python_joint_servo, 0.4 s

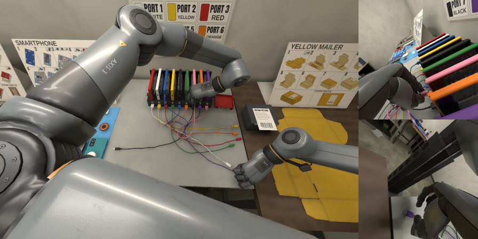R joints 82 84 -124 120 -47 50 37, 287 -174 24, 8 24 -97, -87 48 5, 8, tips 17 29 108, 25 63 109, 6 44 74, -13 41 67. L joints 97 22 -108 63 -83 105 -10, 535 83 94, 10 18 -98, 40 -91 -12, 0, tips 16 -37 123, 24 -53 126, 6 -49 124, -14 -43 57. Torso joints 636. Base. Head 18 58. Camera 116 21 577, 51 17 -84, 31 -95 0
right.servo_j([1.423, 1.459, -2.170, 2.094, -0.824, 0.870, 0.643])
right.gripper.move(0.008)
right.move_thumb(0.017, 0.029, 0.108)
right.move_index(0.025, 0.063, 0.109)
right.move_middle(0.006, 0.044, 0.074)
right.move_ring(-0.013, 0.041, 0.067)
left.servo_j([1.692, 0.387, -1.891, 1.101, -1.444, 1.833, -0.172])
left.gripper.move(0.000)
left.move_thumb(0.016, -0.037, 0.123)
left.move_index(0.024, -0.053, 0.126)
left.move_middle(0.006, -0.049, 0.124)
left.move_ring(-0.014, -0.043, 0.057)
torso.move(0.636)
base.move(0.000, 0.000, 0.000)
head.move(0.318, 1.005)

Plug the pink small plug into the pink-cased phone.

right.servo_j([1.425, 1.460, -2.169, 2.095, -0.823, 0.871, 0.643])
right.move_thumb(0.018, 0.029, 0.108)
right.move_index(0.025, 0.062, 0.109)
right.move_ring(-0.013, 0.041, 0.066)
left.servo_j([1.704, 0.376, -1.916, 1.071, -1.428, 1.820, -0.198])
left.move_thumb(0.020, -0.059, 0.115)
left.move_index(0.023, -0.037, 0.119)
left.move_middle(0.006, -0.039, 0.118)
left.move_ring(-0.013, -0.043, 0.057)
torso.move(0.635)
head.move(0.319, 1.005)
